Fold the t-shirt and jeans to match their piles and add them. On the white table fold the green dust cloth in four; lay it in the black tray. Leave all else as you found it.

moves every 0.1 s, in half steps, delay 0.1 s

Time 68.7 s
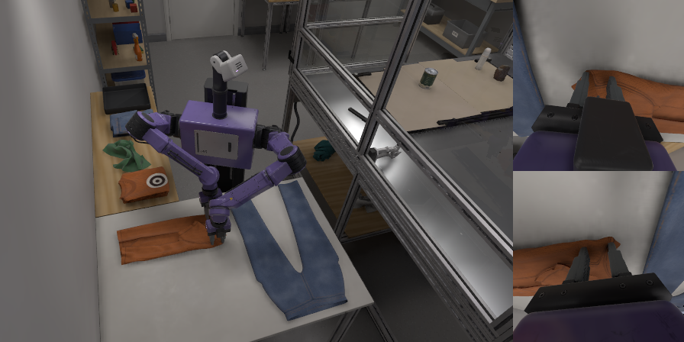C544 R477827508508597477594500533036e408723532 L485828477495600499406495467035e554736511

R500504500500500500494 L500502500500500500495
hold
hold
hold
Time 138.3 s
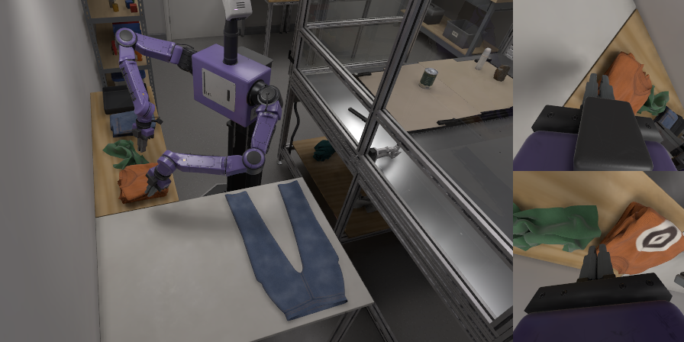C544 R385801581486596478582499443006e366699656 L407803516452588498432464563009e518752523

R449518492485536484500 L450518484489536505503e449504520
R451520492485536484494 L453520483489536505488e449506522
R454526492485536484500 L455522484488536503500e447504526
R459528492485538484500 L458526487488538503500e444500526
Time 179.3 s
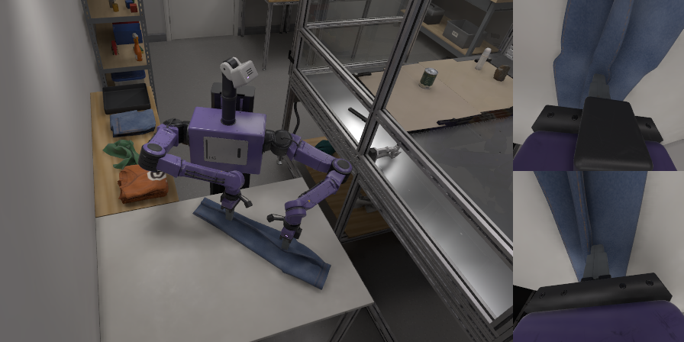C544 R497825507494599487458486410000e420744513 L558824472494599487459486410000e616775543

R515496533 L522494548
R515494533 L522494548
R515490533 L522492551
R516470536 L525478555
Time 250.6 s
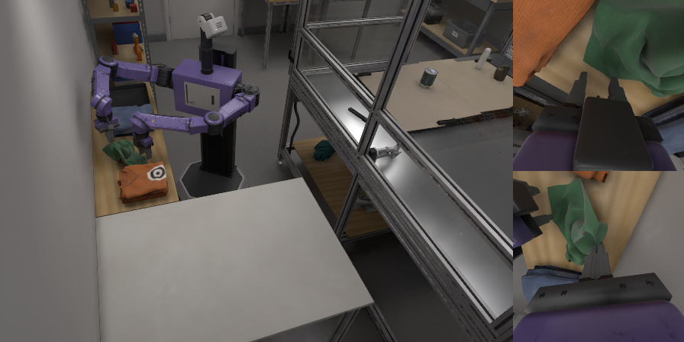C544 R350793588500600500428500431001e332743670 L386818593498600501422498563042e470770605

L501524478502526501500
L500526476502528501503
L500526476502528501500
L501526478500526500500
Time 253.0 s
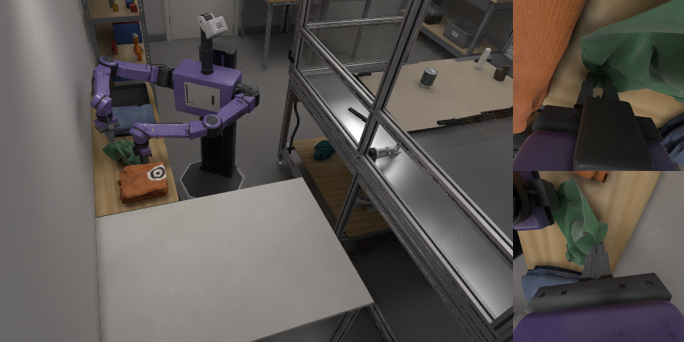C544 R350793588500600500428500431001e332743670 L385829588498600502440497580021e468776607

L499504502
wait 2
L498504503500500500495
L496504505500500500490
L496504505
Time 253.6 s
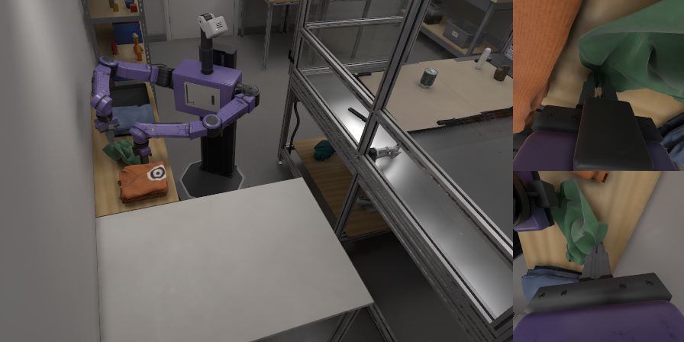C544 R350793588500600500428500431001e332743670 L385829588498600502440497580012e468776607

L496504505501500498495
L496504505
L496504505
L495504506
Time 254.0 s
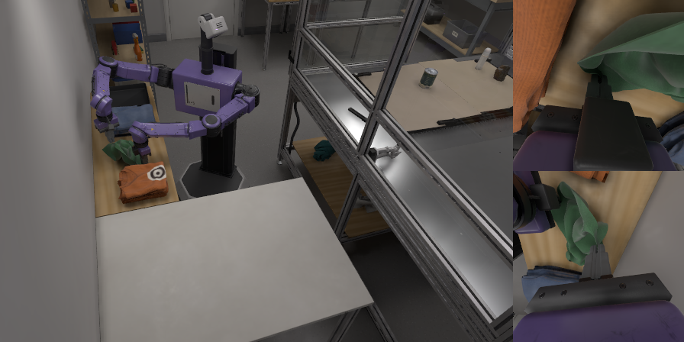C544 R350793588500600500428500431001e332743670 L384829589498600503440497580005e467776608

L495504506500500500495
hold
hold
hold
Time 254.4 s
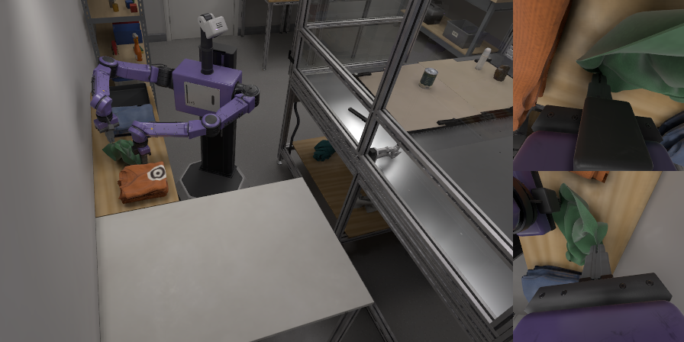C544 R350793588500600500428500431001e332743670 L384829590498600502440497580002e467776608

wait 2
L503490502500502500500
L508474503500504500500
L513454502498506499500
L515440503498508499500e512476487
L518432503498508499500e512474487
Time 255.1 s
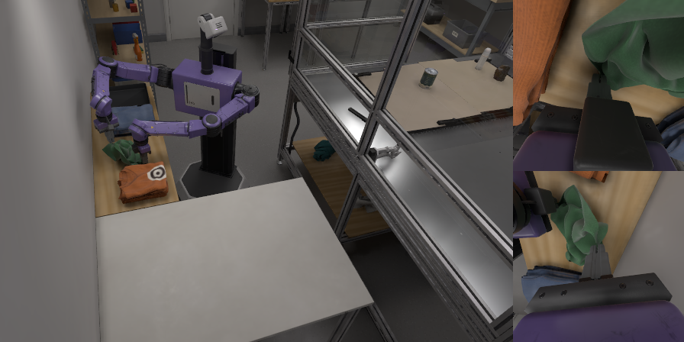C544 R350793588500600500428500431001e332743670 L385824590498600502441497581002e469773606

L516428505500508497500e511472491
L518428503498508496500
L518432503498508496500
L515440503497508498500
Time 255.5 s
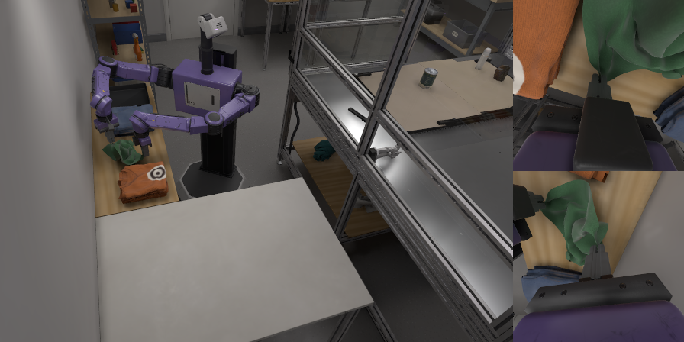C544 R350793588500600500428500431001e332743670 L388812591499600501445499584002e471767604

L512450504498506499500
L508468503
hold
hold
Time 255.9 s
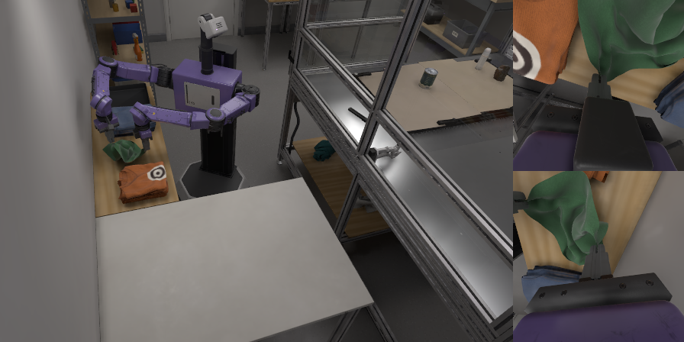C544 R350793588500600500428500431001e332743670 L390805591500600500448500585002e472764603

hold
hold
hold
hold
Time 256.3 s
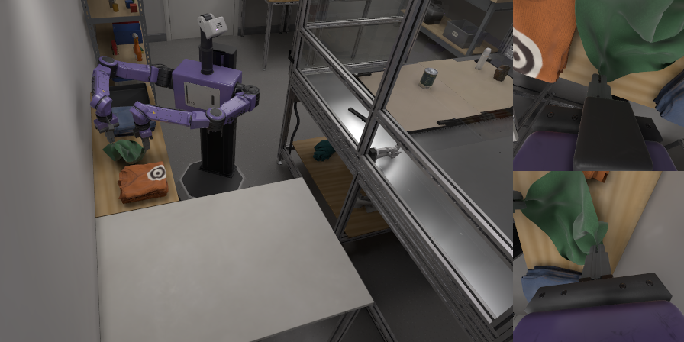C544 R350793588500600500428500431001e332743670 L390804591500600500448500585002e472763603

R503498500500498500500 L503498500500502500500
R508496503500488500500 L516492505500506500500
R515492506500478500500 L533482506500512500500e532502479
R521488508500470500500 L545474510500516500500
R523486509500468500500 L549472511500518500500
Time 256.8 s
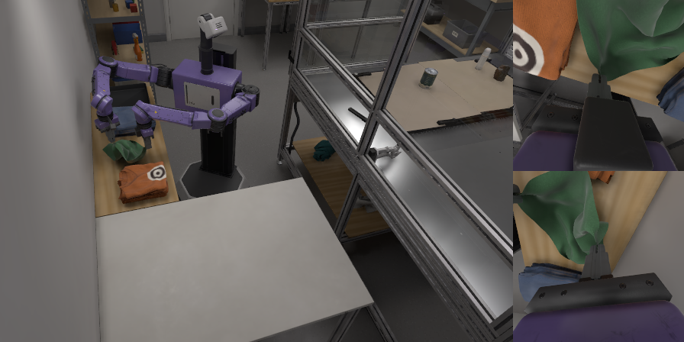C544 R352792589500600500435500424001e332743670 L394802592500600500453500588002e476763601

R523486509500468500500 L549472511501518498500
R522486511500468500500 L549472511501518498500
R522486511501466498500 L549472511501518498500e541490480
R523486509501466498500 L549472511500518500500e543492482
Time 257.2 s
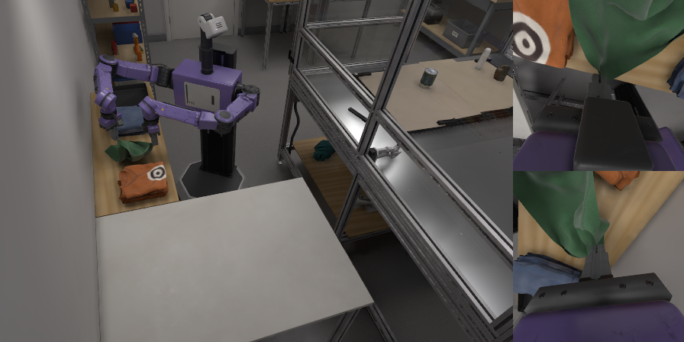C544 R355790590500600500451500413001e332741671 L402797594500600500462500593002e484761597

R525486510500466500500 L551472512500518500500e545492483
R523488509500468500500 L549472511501518498500e542486486
R523486509500468500500 L549472511501518498500e544486487
R522488511500468500500 L548472512501518498500e540486489
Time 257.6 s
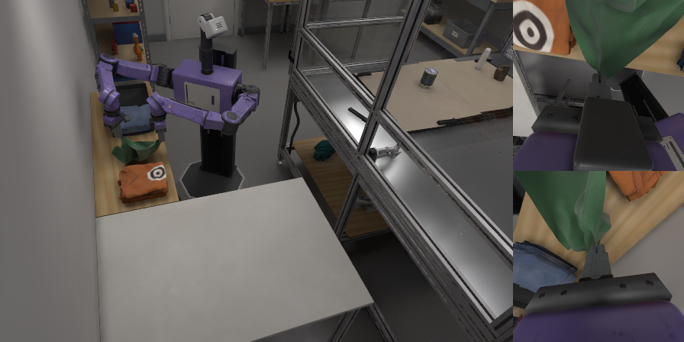C544 R359788592500600500466500406001e332740671 L409793596500600500471500596002e490760595

R523486509500468500500 L549472511500518500500
R523486509500466500500 L549472511500518500500
R523486509500466500500 L549472511500518500500
R523488509500466500500 L549472511501518498500
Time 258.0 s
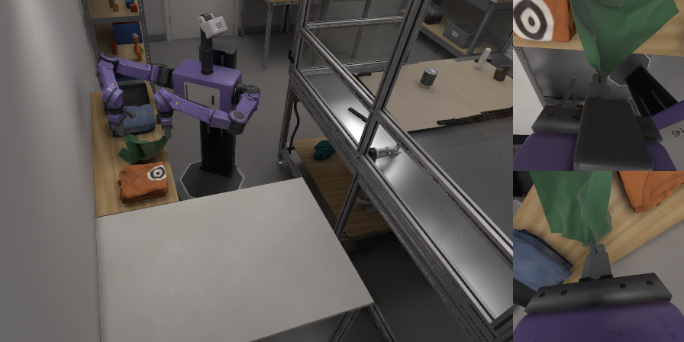C544 R363786593500600500485500401001e333739672 L418789598499600500481500598002e497758593

R522488511500468500500 L549472511501518498500
R522488511501470498500 L546474511501516498500e537486497
R517490507500478500500 L533482509e524494498
L516490505500506500500
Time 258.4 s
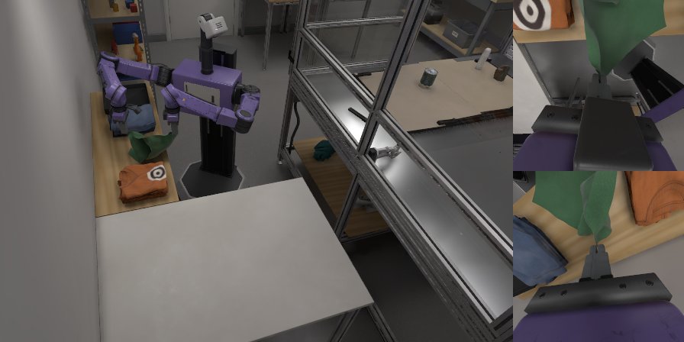C544 R366784595500600500504500400001e333737672 L426784600500600500491500600002e505755592

R502498501500496500500 L504498501
hold
hold
R500500500
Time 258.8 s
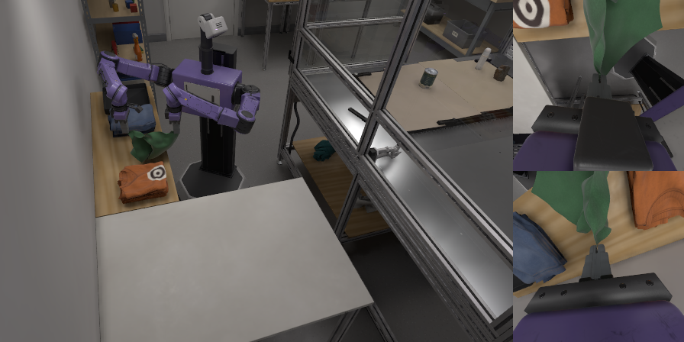C544 R367784595500600500507500400001e333737672 L427783600500600500493500600002e506755592

R500496500 L500496500
R500486500e500490497 L500486500e499484502
R500470500e498476499 L500470500e499468502
R500454500e500460497 L502454501e499452502
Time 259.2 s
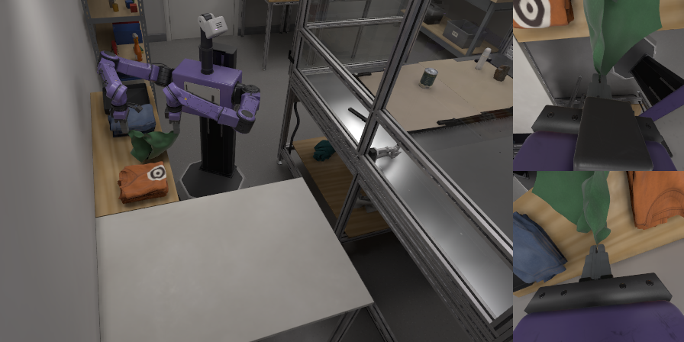C544 R367782595500600500507500400001e333737672 L427782600500600500493500600002e506755592

R502440501e501448498 L502440501e499440502
R502438501e503444500 L502438501e499438502
R500442500e503444500 L500440500e499442502
R500450500e500450500 L500450500e497450500
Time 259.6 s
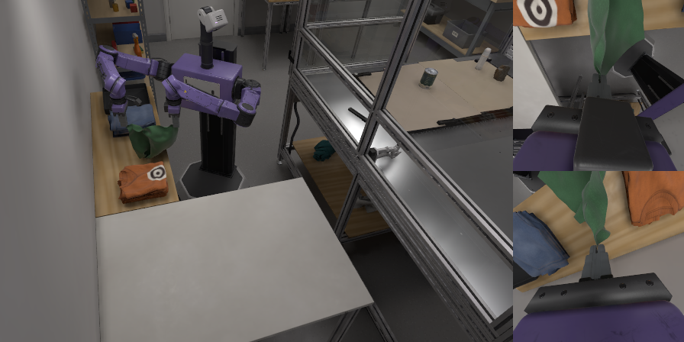C544 R367773595500600500507500400001e334729672 L427773600500600500493500600002e506746592

R500452500e500450500 L500452500e498452499
R500450500e500450500 L500452500e498450499
R500450500e500448500 L500448500e498448499
R500446500e500446500 L500446500e497446500
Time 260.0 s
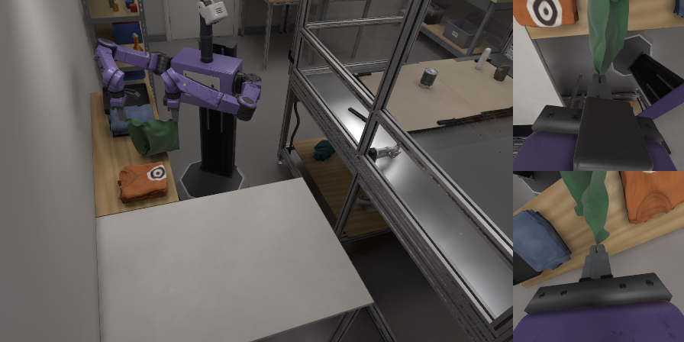C544 R367763595500600500507500400001e334718672 L427763600500600500493500600002e506735592

R500446500e500446500 L500446500e497446500
R500448500e500448500 L500448500e500448500
R500450500e500450500 L502450501e500450500
R500452500e500452500 L502452501e500452500
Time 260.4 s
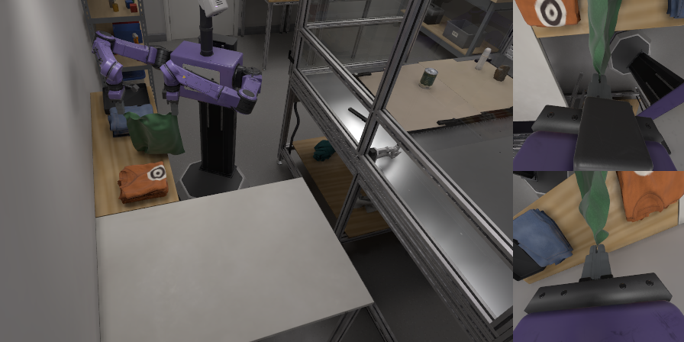C544 R367754595500600500507500400001e334709672 L427754600500600500493500600002e506726592

R502458501e498456499 L502458501e498458499
R502470501e497464500 L500472500e498470499
hold
hold
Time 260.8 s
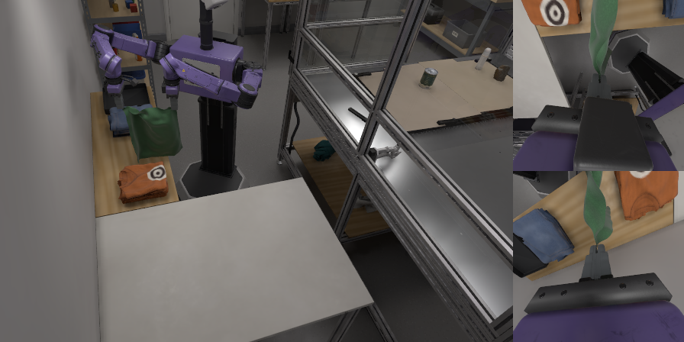C544 R367748596500600500507500400001e333703672 L427749600500600500493500600002e506720592

hold
hold
R500498500
hold
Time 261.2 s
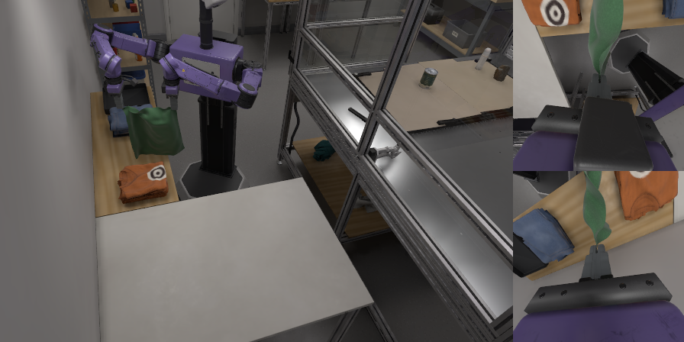C544 R367749595500600500507500400001e333703672 L427749600500600500493500600002e506720592

hold
hold
hold
hold
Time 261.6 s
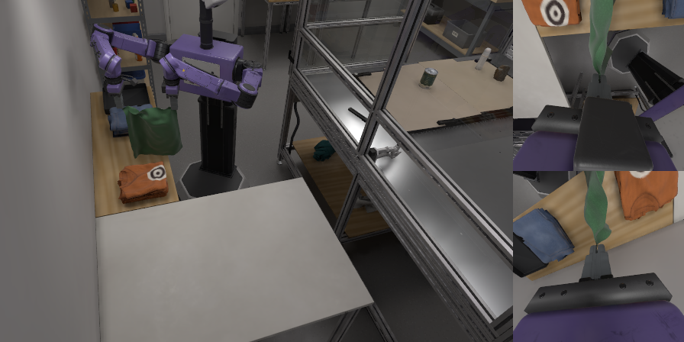C544 R367749595500600500507500400001e333703672 L427749600500600500493500600002e506720592

hold
hold
hold
hold
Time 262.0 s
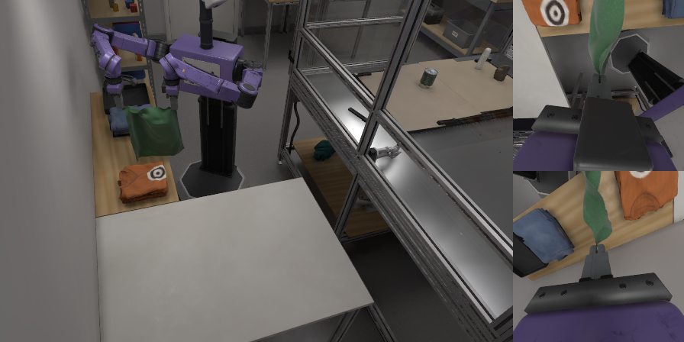C544 R367748595500600500507500400001e333703672 L427749600500600500493500600002e506720592

hold
hold
hold
hold
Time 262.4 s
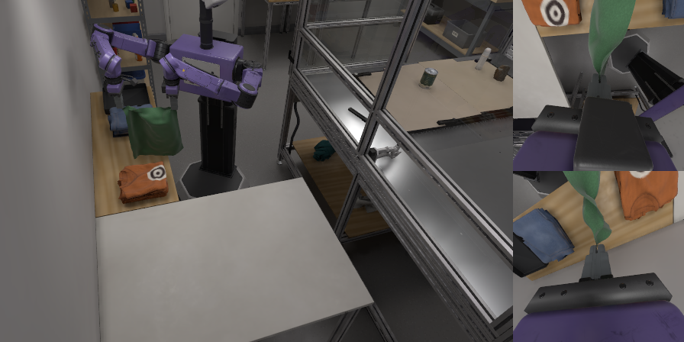C544 R367748595500600500507500400001e333703672 L427749600500600500493500600002e506720592

hold
hold
hold
hold
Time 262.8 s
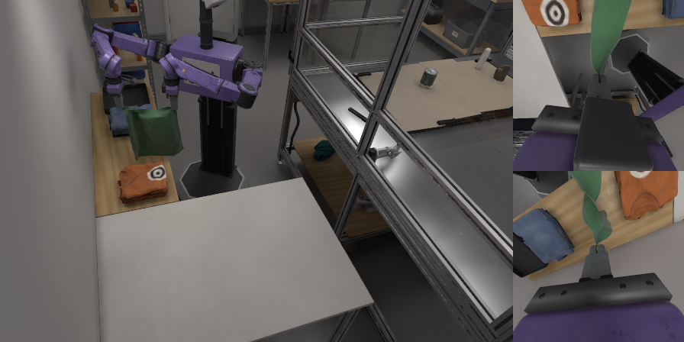C544 R367748595500600500507500400001e333703672 L427749600500600500493500600002e506720592

hold
hold
hold
hold
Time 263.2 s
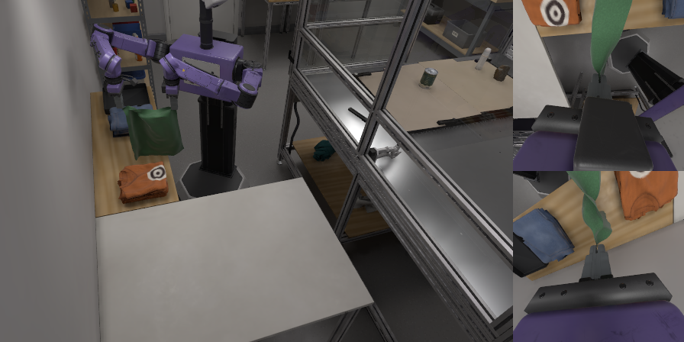C544 R367748595500600500507500400001e333703672 L427749600500600500493500600002e506720592

hold
hold
hold
hold
hold
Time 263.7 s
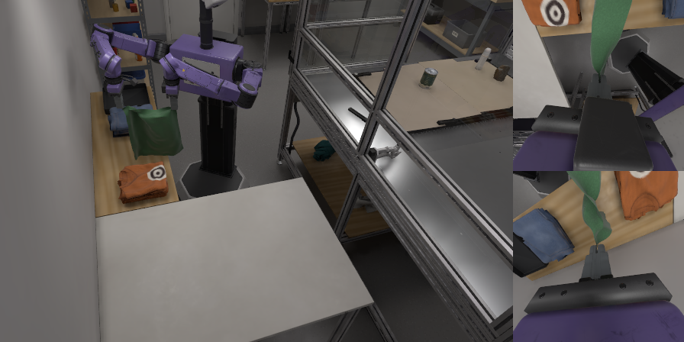C544 R367748595500600500507500400001e333702672 L427749600500600500493500600002e506720592

hold
hold
hold
R509500514500510500500 L515498489500510500500
R521500530500522500500 L532500479498522499500
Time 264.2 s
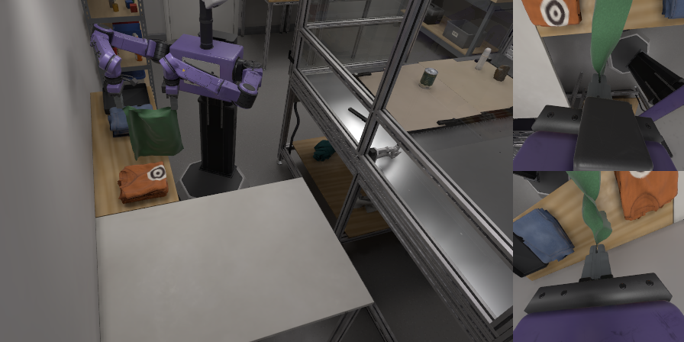C544 R367748595500600500507500400001e333702672 L427749600500600500493500600002e506720592

R528500543500530500500 L544500470500530500500
R533500546500532500500 L547502470500532497500e544504497
R533500546500532500500 L544500470501532498500
R534502545500532500500 L539502469500532497500
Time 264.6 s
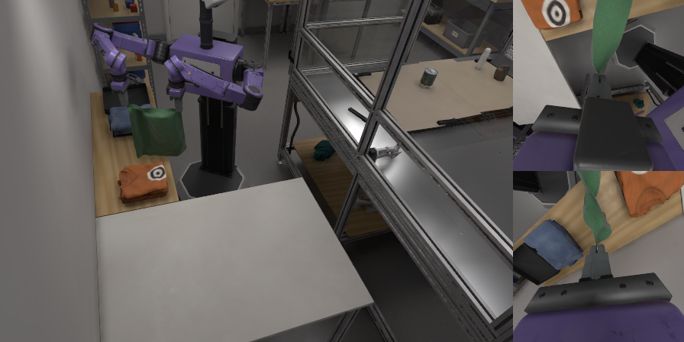C544 R372749603500600499488499401001e331703676 L435749595500600500512500599002e513722591

R533502543501532498500 L537502470500534500500e539502501
R535504540503532500500 L534504470500534500500
R538504540503532500500 L531502471500532500500
R538504540500532500500 L528504471498532499500e523500502
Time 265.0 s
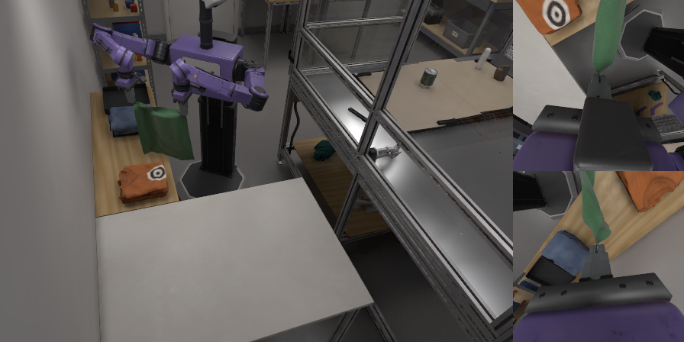C544 R378749610500600500470500405001e330704678 L440749589500600500531500595002e519723591

R539506538500532500500 L524506473498530499500e523502502
R539510538500530500500 L522508474498528499500e523504502
R540514537501528498500 L519514474500526500500e519508501
R541520535501526498500 L519520474500526500500e519512501
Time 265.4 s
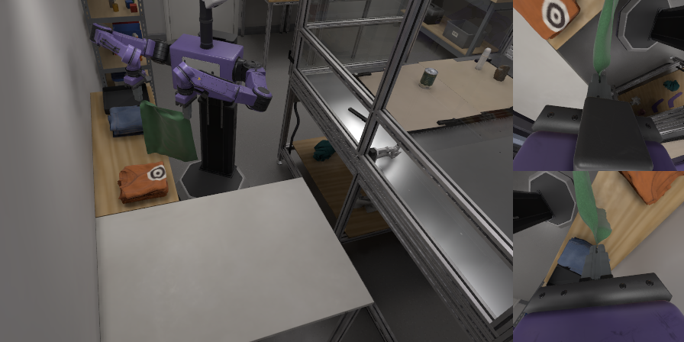C544 R384750616500600500455500411001e330705679 L444750585501600499545500589002e522723591

R543524533500526500500 L518526476500528500500e517524500
R544528534500526500500 L518528476500528500500
R544532534500526500500 L515532476500526500500
R544536534500526500500 L514536478500526500500e514528501
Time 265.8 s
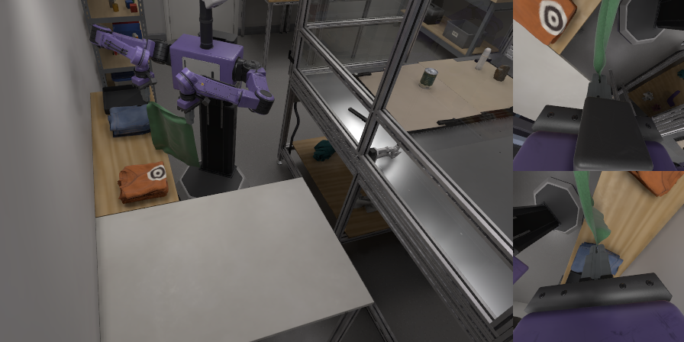C544 R391755622500600500442500419001e329706679 L447754581500600500559500581002e525726591

R545538533500526500500 L511538478500526500500e514528501
R544540532501526498500 L510538480498526499500
R531528522501518498500 L508528486
R516516512
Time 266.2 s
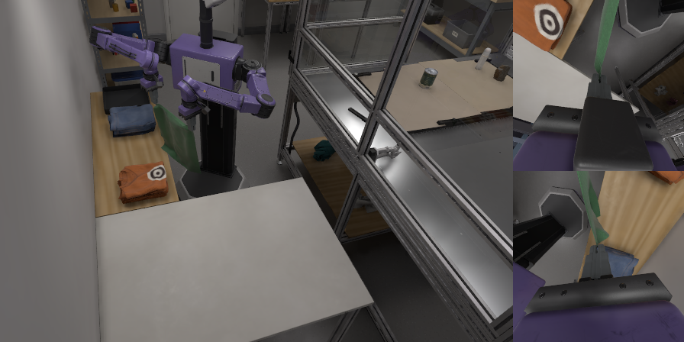C544 R399762628500600500429500429001e330707675 L449761577500600500571500570002e527733592

hold
L500500500
hold
hold
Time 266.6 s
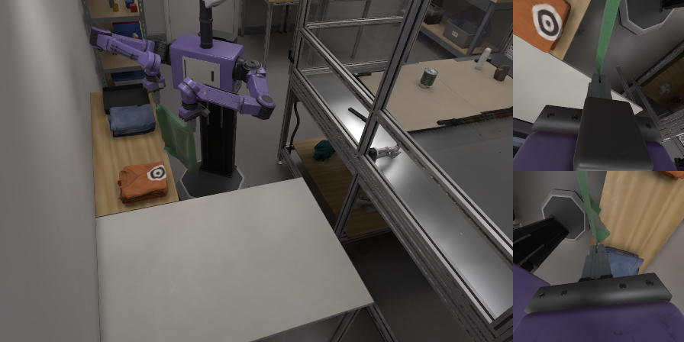C544 R400762628500600500429500430001e330707675 L449762577501600500571500570002e527733592

hold
hold
hold
hold
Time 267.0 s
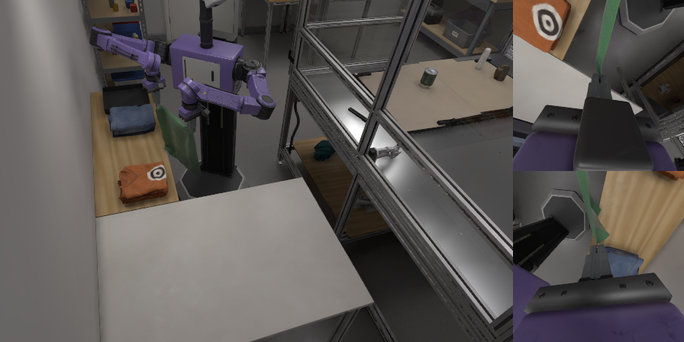C544 R400762628500600500429500430001e330707675 L449762577500600500571500570002e527733592

hold
hold
hold
hold
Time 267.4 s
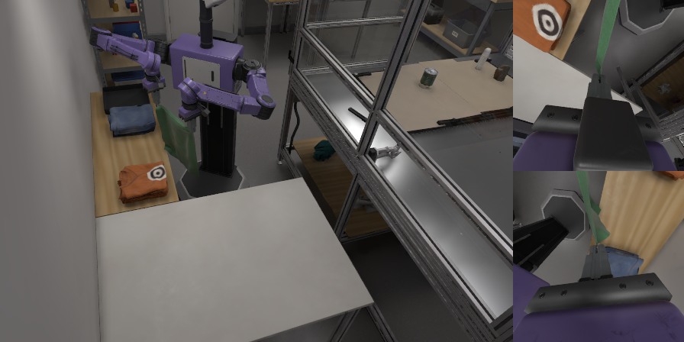C544 R400762628500600500429500430001e330707675 L449762577500600500571500570002e527733592

hold
hold
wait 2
B500500501
B502500508
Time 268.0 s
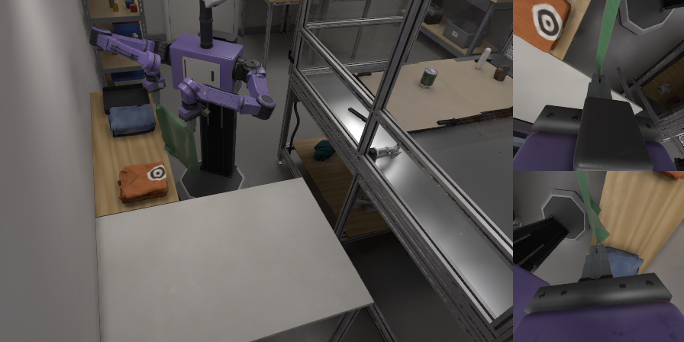C544 R400762628500600500429500430001e330707675 L449762577500600500571500570002e527733592

B505500520
R501500498 L502500497 B508500535
B511500547
L505502496 B513501558
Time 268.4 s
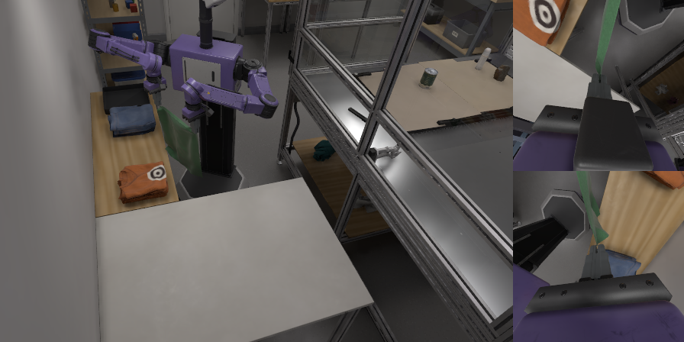C544 R403762624501600500432500426001e331707667 L454762576501600499568500574002e532733594

L506500499 B516501567
R503498500 B517501573
B518501576
B518501578
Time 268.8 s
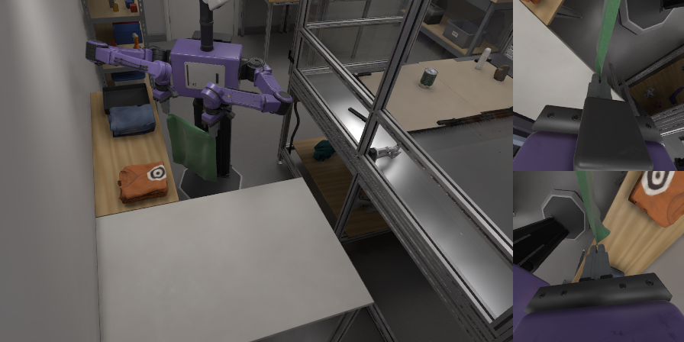C544 R419762606500600500449500414001e341707629 L480762570501600500551500586002e554733606

B518501578
B517501575
B515501568
B513501559
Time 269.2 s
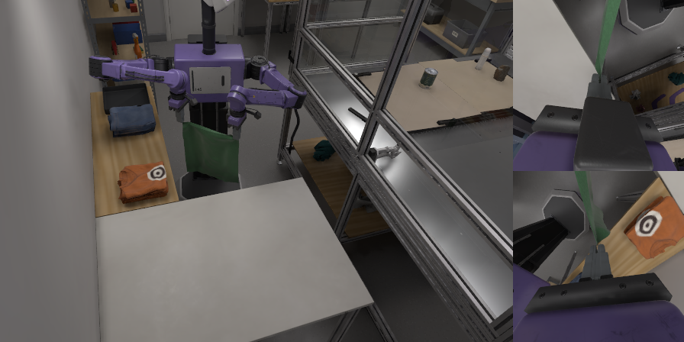C544 R436762593500600500467500406001e352707605 L502762570501600500533500594002e566733618

B510501548
R496500502 B507501535
L497500500 B504501521
B504501509
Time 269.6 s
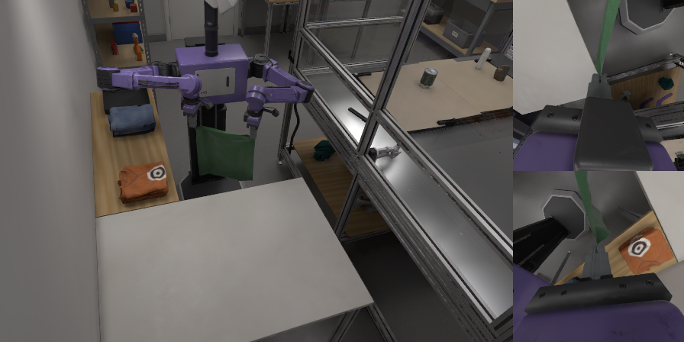C544 R450762586500600500481500402001e366707585 L520762573501600500519500598002e576733630

R494500501 L496498499 B510501504
B521501504
B535501505
B547500503
